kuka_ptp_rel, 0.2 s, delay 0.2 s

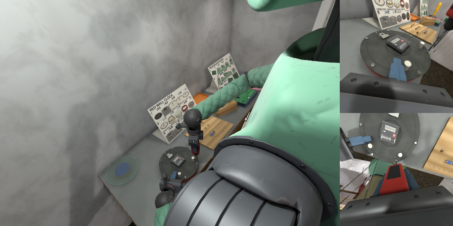R joints 47 50 -81 138 54 -93 55, 438 -130 196, 0 0 -100, 50 -87 0, 42. L joints -9 33 -38 118 49 -27 147, 494 8 53, 46 -79 -40, -86 -50 0, 0. Torso joints 895. Base. Camera 68 314 888, 61 -52 -60, -72 -67 -16

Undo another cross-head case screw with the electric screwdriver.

R: PTP_REL {A1 0.04, A2 0.10, A3 0.07, A4 0.11, A5 0.11, A6 -0.03, A7 -0.01}
R: GRIP(31.8)
